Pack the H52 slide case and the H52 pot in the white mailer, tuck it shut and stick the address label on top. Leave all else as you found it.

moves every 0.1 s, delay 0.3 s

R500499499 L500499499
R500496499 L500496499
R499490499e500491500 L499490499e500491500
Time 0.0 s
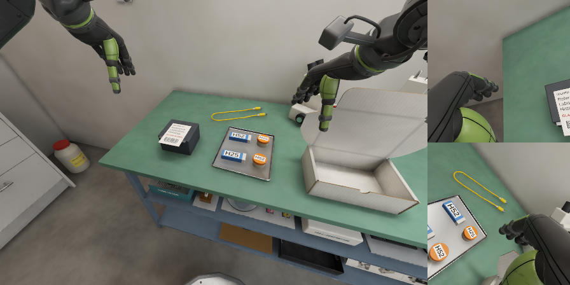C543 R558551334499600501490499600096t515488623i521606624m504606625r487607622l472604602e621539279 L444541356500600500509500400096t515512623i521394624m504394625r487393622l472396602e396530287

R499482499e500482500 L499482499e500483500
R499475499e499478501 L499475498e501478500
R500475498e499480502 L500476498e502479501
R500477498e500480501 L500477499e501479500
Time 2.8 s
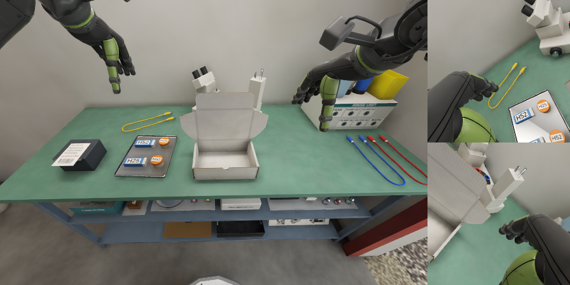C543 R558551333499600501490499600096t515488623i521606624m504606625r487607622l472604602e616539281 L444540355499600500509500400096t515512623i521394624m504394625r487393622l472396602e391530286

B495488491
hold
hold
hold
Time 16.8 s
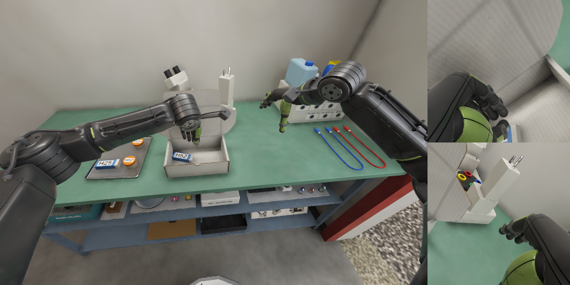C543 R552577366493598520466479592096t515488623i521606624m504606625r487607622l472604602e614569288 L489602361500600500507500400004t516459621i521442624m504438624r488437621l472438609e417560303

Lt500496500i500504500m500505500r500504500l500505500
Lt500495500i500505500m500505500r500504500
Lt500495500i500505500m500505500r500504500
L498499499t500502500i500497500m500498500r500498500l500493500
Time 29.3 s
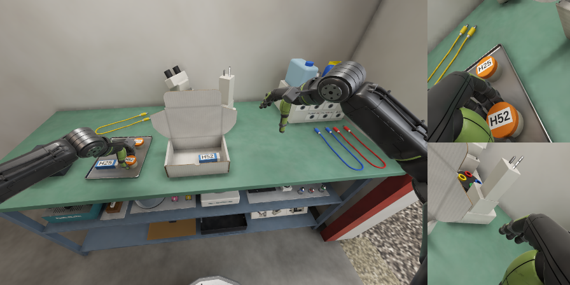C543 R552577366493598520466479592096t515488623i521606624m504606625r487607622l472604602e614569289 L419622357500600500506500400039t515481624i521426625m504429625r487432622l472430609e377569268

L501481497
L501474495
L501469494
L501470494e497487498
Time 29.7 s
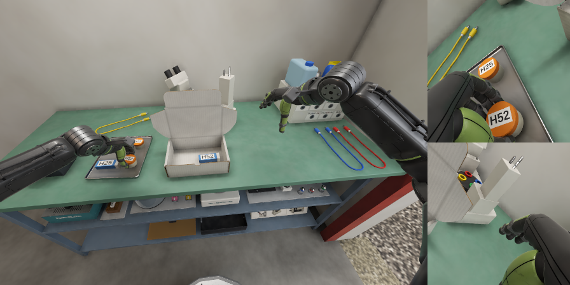C543 R552577366493598520466479592096t515488623i521606624m504606625r487607622l472604602e614569289 L419620357500600500507500400037t515480624i521426625m504429625r487433622l472431609e377568268

L501480495
hold
hold
hold
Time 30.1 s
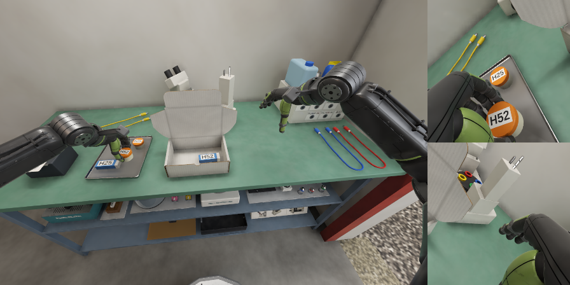C543 R552577366493598520466479592096t515488623i521606624m504606625r487607622l472604602e614569289 L419608355500600501506501400037t515480624i522426625m504429625r487434622l472432609e376564267

hold
hold
L501499499
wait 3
L522491504
L544484508
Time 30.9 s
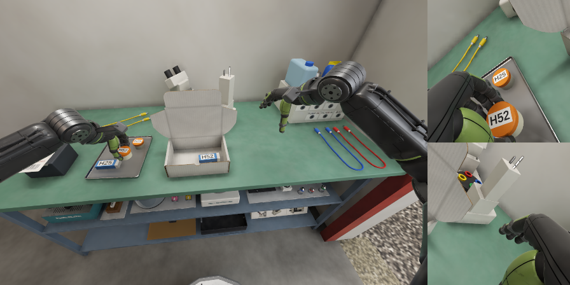C543 R552577366493598520466479592096t515488623i521606624m504606625r487607622l472604602e614569289 L419607354500600500507500400037t515480624i522426625m504429625r487434622l472432609e375563267

L555485509
L555490507500499500500e527496536
L555494506
L554497505
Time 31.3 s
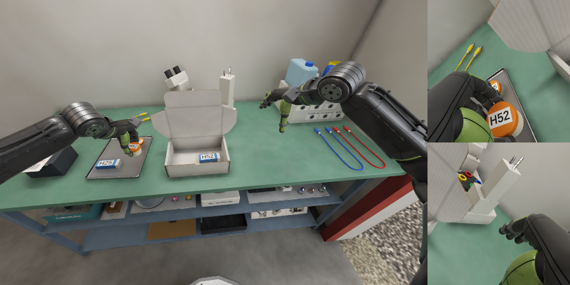C543 R553577366493598520466479592096t515488623i521606624m504606625r487607622l472604602e615569289 L431603357500600500507500400037t515480624i522426625m504429625r487434622l472432609e379563273

L555499504
L554500504
L549504503e535500524
L541510502
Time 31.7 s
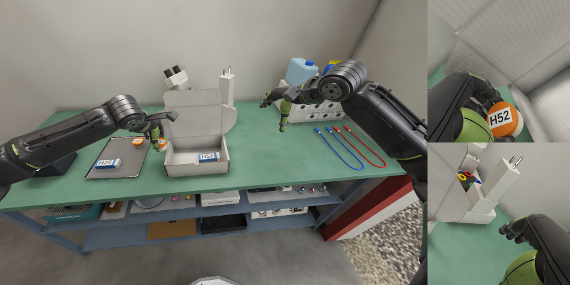C543 R552576366493598520466479592096t515488623i521606624m504606625r487607622l472604602e614569289 L455600359500600500507500400037t515480624i522426625m504429625r487434622l472432609e392562288

L525521501
L510532500
L501535500
L499532499
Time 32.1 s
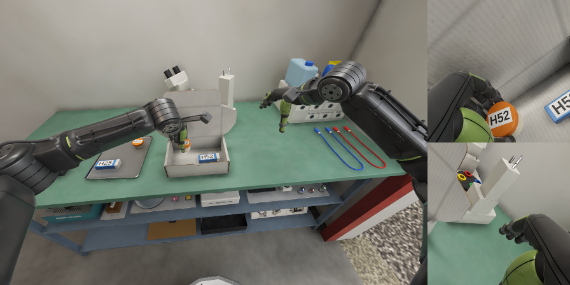C543 R552577366493598520466479592096t515488623i521606624m504606625r487607622l472604602e614569288 L475605360500600500507500400037t515480624i522426625m504429625r487434622l472432609e407563298

L499524499
L499515499500500500500t501490498i499507499m500503499
L499506499t500497500i500503500m500501500
Lt500501500i500499500m500499500r500499500l500499500
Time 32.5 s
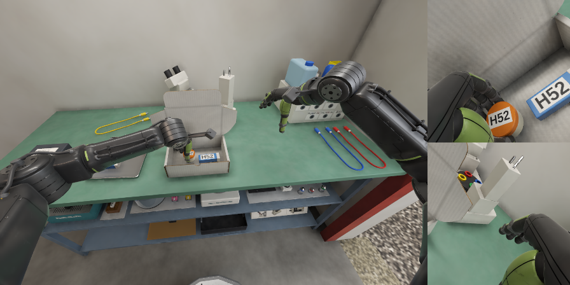C543 R552577366493598520466479592096t515488623i521606624m504606625r487607622l472604602e614569288 L477619360500600500507500400037t515480624i522426625m504429625r487434622l472432609e410571298

L499499499t500503500i500497500m500497500r500496500l500496500
Lt500504500i500495500m500495500r500494500l500494500
Lt500509500i500489500m500488500r500485500l500484500
Lt500507500i500493500m500490500
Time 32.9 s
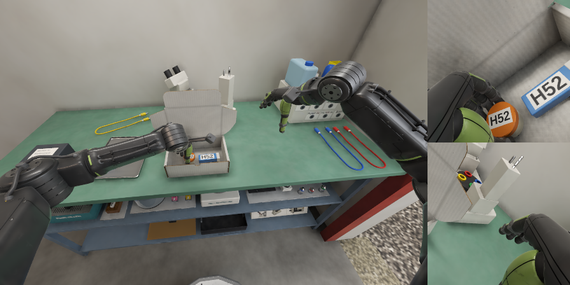C543 R552577366493598520466479592096t515488623i521606624m504606625r487607622l472604602e614569288 L477622361500600500507500400040t514482624i522425625m504428625r487433622l472431609e410573298

Lr500489500
hold
hold
hold
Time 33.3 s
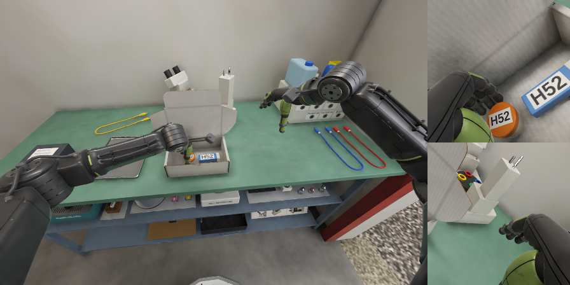C543 R552577366493598520466479592096t515488623i521606624m504606625r487607622l472604602e614569288 L477622361500600500507500400058t514490624i521416626m504417625r487419622l472416610e410573298

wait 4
L498499499
hold
hold
hold
R490504494499496499500t500504501i500498501m500499500r500495500l500497502 L500479498502500500500e498488502
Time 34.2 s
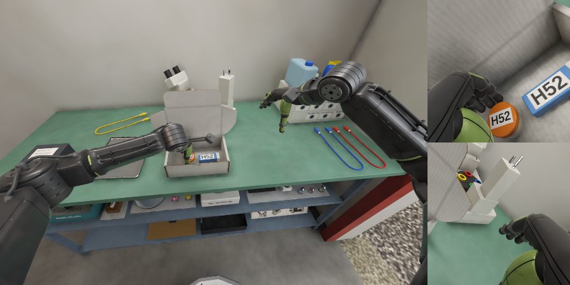C543 R552577366493598520466479592096t515488623i521606624m504606625r487607622l472604602e614569288 L476622361500600500507500400059t514490624i521416625m504416625r487416622l472415610e410573298

R481510489497492498500t500514503i500493502m500496500r500494500l500496502 L500460497503500501500e496478503
R477513487497490497500t500504501i500496501m500495500 L499453496504500501500e497477503
R477513487497490497500t500505500i500493500m500490500r500495500l500493503 L500454496506501501500e496480501
R477513487497490498500m500490500r500495500l500495502 L501455497509501501500e498482501
R478513487497490498500t500508500i500491500m500491500r500490500l500496502 L502456498511501501500e497483500
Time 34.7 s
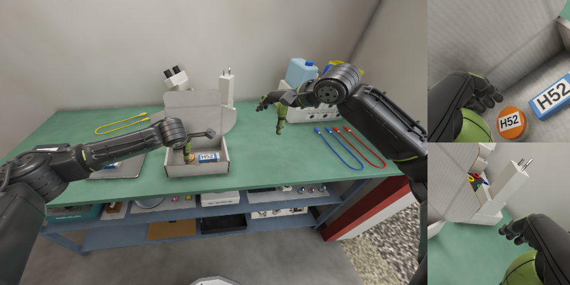C543 R548579364493598517460481590096t515493624i521603625m504605625r488602622l472602604e613570289 L476614360500600503507503400059t514490624i521416625m504416625r487416622l472415610e409568298

R478513487497490497500t500505500i500497500m500499500r500493500l501497502 L502458499513501501500e498485500
R478512488497491497500t500516501i500492501m500497500r500494500l501495502 L502459499515501502500e496483499
R477512488497491498500t500507500i500496500m500495500r500495500l501491502 L502459499516502502500
R478512488497490498500t500507500i500490500m500488500r500490500l500491502 L502459500516502502500t501498500i500501500r500501500
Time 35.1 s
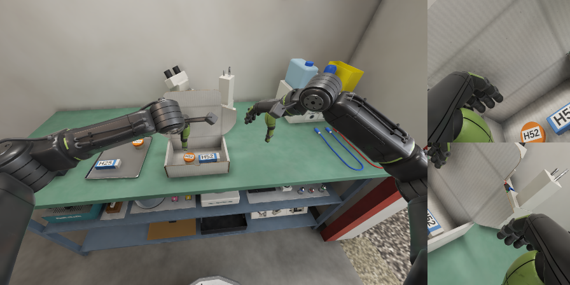C543 R539586359494599511446487583080t515499625i521595625m504594625r488595622l472596606e610572292 L477595360499599515506515401059t514490624i521416625m504416625r487416622l472415610e407560299

R478512487496490497500t500505499i500491499m500488500r500490500l500493501 L502460503515501502500t501499500m500501500
R478512488496490497500t500501500i500499500m500499500r500497500l500498500 L502461508514501501500m500500501r500503500l500503500
R478512488497490498500t501516498i500494500m500497500r500497500l500497500 L501462516512501501500t500495500i499502500m500501500
R479512488497491498500t500503500m500495500r500495500l500496500 L499466520510501501500t500497500i500503500m500503500e504486501
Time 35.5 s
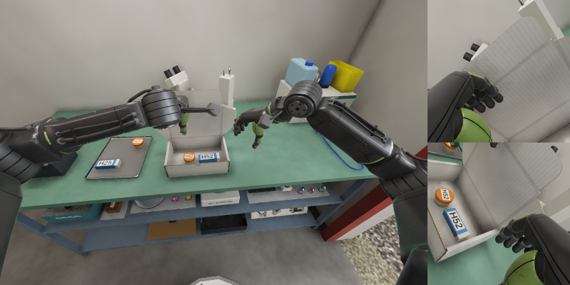C543 R529591354497600506434493575062t515510625i521587626m504588625r488587622l473587609e606574296 L478576361497592538503538408059t515490624i521416625m504416625r487416622l472415610e406553298

R487507492t500503500i500495500m500495500r500495500l500495500 L499478513t500495500i500503500m500502500
R496501497500498500500t499499500i500495500m500495500r500495500l500495500 L499492504502500500500t499500500i500501500m500501500
Rt500506499i500496499m500499499 L500498499501500500500t500501500m500501500
Rt501520496i500490498m500495499
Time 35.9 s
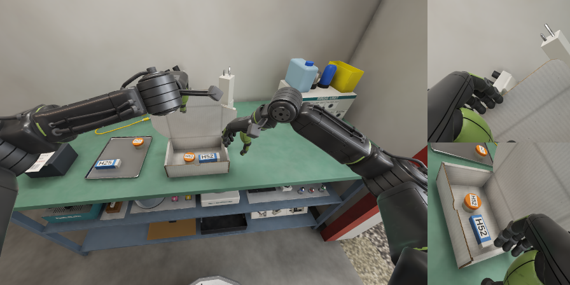C543 R520597349500600500424500565044t516520624i521579626m504581625r488580622l473582609e600577300 L479560368496584554501554416054t515487624i521418625m504417625r487419622l472418610e408548299

Rt500504500i500497500m500498500l500499500 Lt500501500
Rt501511498i500493500m500495500 L499500499
Rt499489502i500504501m500500501
L499500499
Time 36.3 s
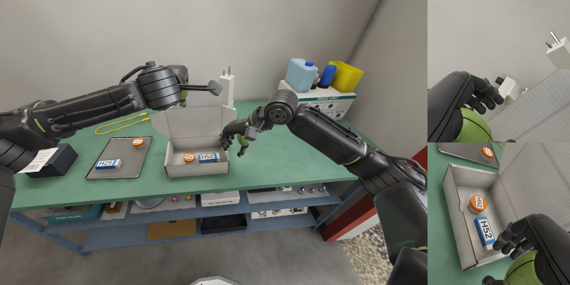C543 R519598348500600500423500563034t515525623i521572625m504576625r488575622l473577609e599577300 L479558369496583556501556417052t515487624i521419625m504419625r487419622l472418610e408547299

hold
hold
hold
R499499499
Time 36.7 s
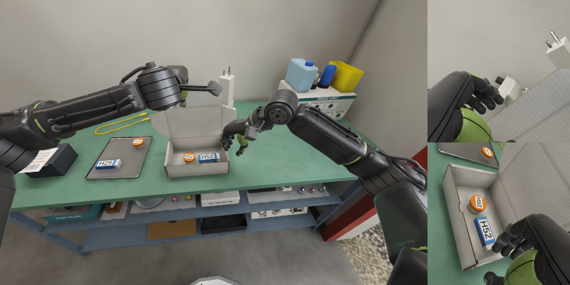C543 R519598348500600500423500564034t515524624i521572625m504574625r488575622l473577609e599577300 L479559369496583556501556417052t515487624i521419625m504419625r487419622l472418610e408547299

R499504500 L499500505499500500500t500497500i500501500m500501500r500503500l500502500
R499513500 L498501516496500500500t500492500i500504500m500502500
R499518501 L498503522495501499500t500495500i500505500m500505500r500505500l500504500
R500518501 L499505520495501499500t500499500i500501500m500501500
R500515500 L499509515496500499500t500495499i500503499m500503499r500506500l500505500
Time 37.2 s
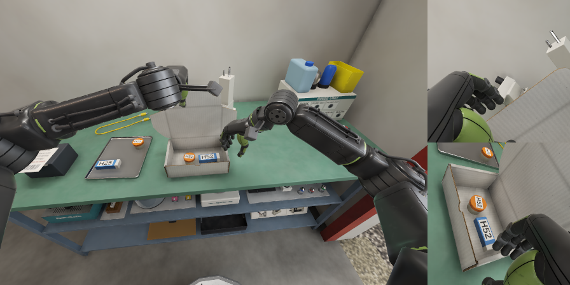C543 R519599348500600500423500564039t515520624i521574625m504574626r488575622l473577609e599578300 L479559370496583555501555417052t515486624i521420625m504420625r487419622l472418610e408547299

R500511499 L499512510497500500500t500499500i500501500m500501500
R499507499 L499511505498500500500t500495500i500504500m500502500
L499505501t500499500i500504500m500504500
Lt500497500i500502500m500501500
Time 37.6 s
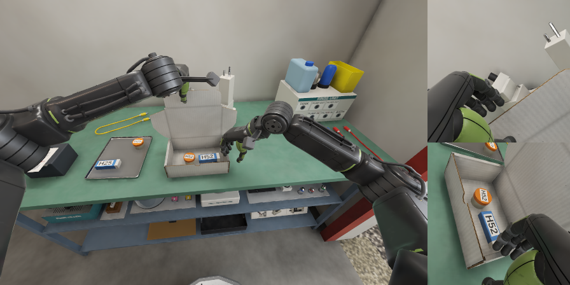C543 R519607349500600500423500564039t515520624i521574625m504574626r488575622l473577609e600581298 L478562379497587549501549413043t515481624i521423625m504423625r487425622l472422610e411548300

Lt500492498i500504499m500503499
Lt500497500i500504500m500505500r500505500l500504500
Lt500498500
Lt500500501i500503501r500505500l500504500
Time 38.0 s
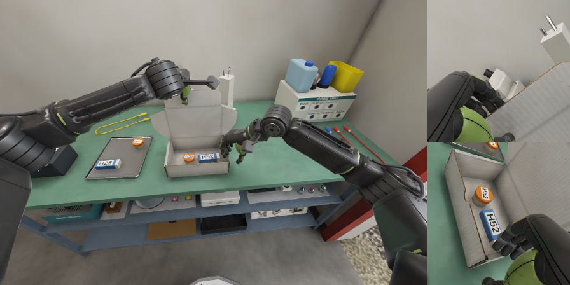C543 R519608349500600500423500564038t515520624i521574625m504574625r488575622l473577609e600582298 L478565381497588547501547412036t515478624i521428625m504426625r487428622l472425610e412550301

Lt500498500i500504500m500504500r500505500l500505500
Lt500498500i500505500m500505500r500505500l500505500
Rm500502501 Lt500497500i500505500r500505500l501506500
Li500505500m500505500r500506500l501506500
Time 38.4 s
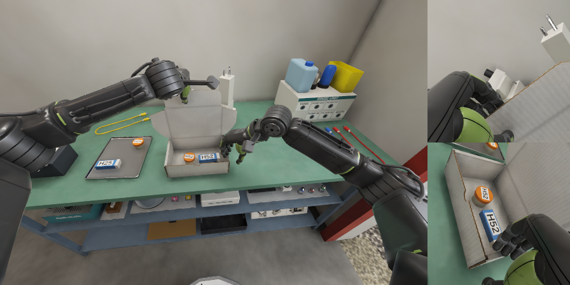C543 R519608349500600501423500564038t515520624i521574625m504573625r488575622l473577609e600582298 L478565381497588547501547412028t515474624i521431625m504431625r487433622l472429610e412550301

Lt500497500i500505500m500505500r500506500l500506500
Lt500497500i500505500m500505500r500506500l500506500
Lt500497500i500505500m500505500r500506500l500506500
Lt500497500i500505500m500505500r500506500l500506500
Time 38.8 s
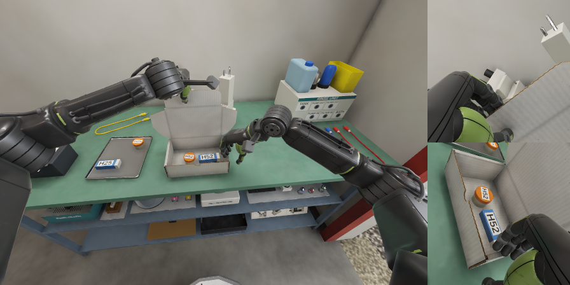C543 R519608349500600501423500564039t515520624i521574625m504573625r488575622l473577609e600582298 L478565381497588547501547412019t515471624i521437625m504436625r487439622l473436610e412550301

Lt500496500i500505500m500505500l500506500
Rm499503501 Lt500496500i500506500m500505500
Lt500501500m500505500l500501499
Lt500497499i500502499m500500499r500503500l501502499
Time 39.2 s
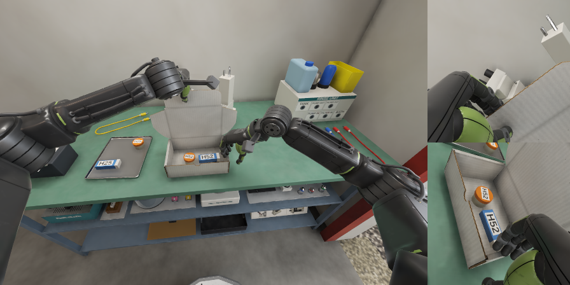C543 R519608349500600501423500564039t515520624i521574625m504573625r488575622l473577609e600582298 L478565381497588547501547412010t515468624i521443626m504442625r487446622l472443610e412550301

Rm500503501 Lt500491498i500504498m500500499
R500501499 Lt501485496i500505498m500501499l500501500
Lt501485495i500504498m500502499
L499500497504500500500t501485495i499506498m500503499r501504498l501502499
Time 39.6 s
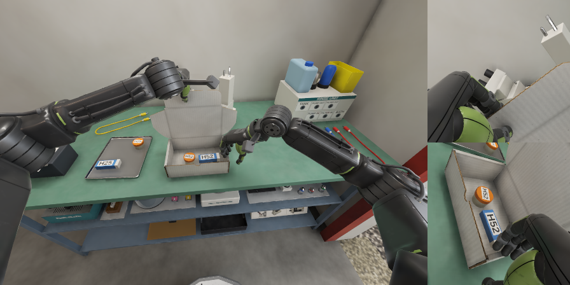C543 R519608349500600501423500564039t515520624i521574625m504574625r488575622l473577609e600582298 L478565381497588547501547412005t515468624i521448626m504448625r487449622l472446609e412550301

L499502494511500501500
L500504491517500501500r501505498e491511496
L500506490518499501500r501504498
L500507490518499502500
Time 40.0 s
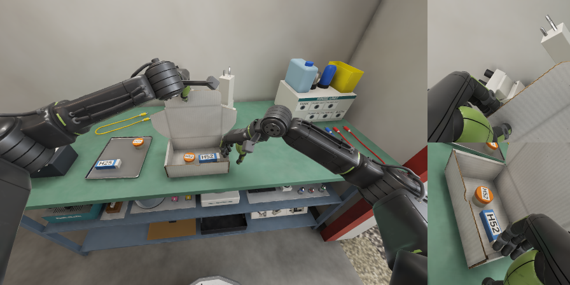C543 R519608349500600501423500564039t515520624i521574625m504574625r488575622l473577609e600582298 L478565380497587549500549413001t516464624i521449625m504448624r487450622l472446609e411550301

L499509491518500502500
L499511491518500501500i500507497
L499513492518499501500
L499515492518499501500e498520497
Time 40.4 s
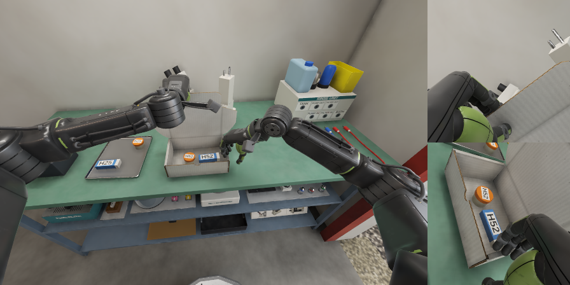C543 R519608349500600501423500564039t515520624i521574625m504575625r488575622l473577609e600582298 L478566377495572569499569428001t515464624i521448625m504449624r487451622l472446609e408555299

Rm501501502 L499516492517500501500
L499518492517500501500t500489497m500503499
L499520493518499501500
Rm500501501 L499522495517499501500
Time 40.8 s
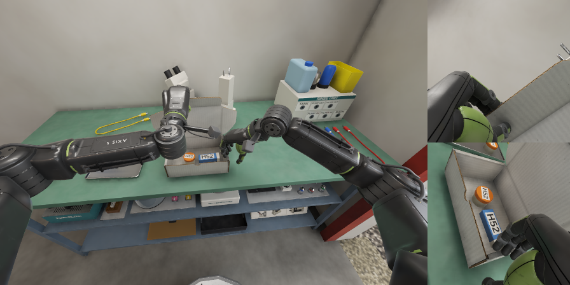C543 R519608350500600501423500564039t515520624i521574625m504575625r488575622l473577609e600582298 L479568374495551586498586449000t516462623i522448625m504448624r487450622l472445609e406564298

L499523498517499501500e507520499
Rm500501500 L499524500516500501500t500492497i499509497m501504498r502507497l500499500e510518500
L498525502515500501500e512519500
L499521503511500501500
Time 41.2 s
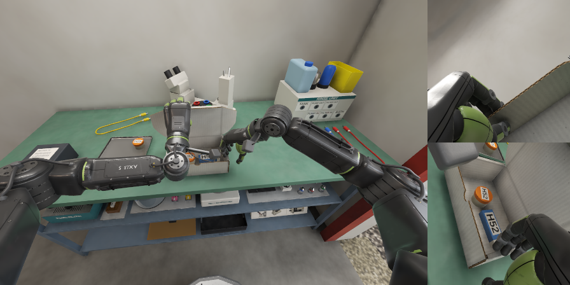C543 R519608350500600501423499564039t515520624i521574625m504575626r488575622l473577609e600582298 L479573371494526596496596474000t516461623i522447625m504448625r487449622l473447609e407573297

L499513502t500490497m500504498r501505498
hold
hold
Rm499501500 L499500499495500500500t500495498i499505498m500503498r500503498
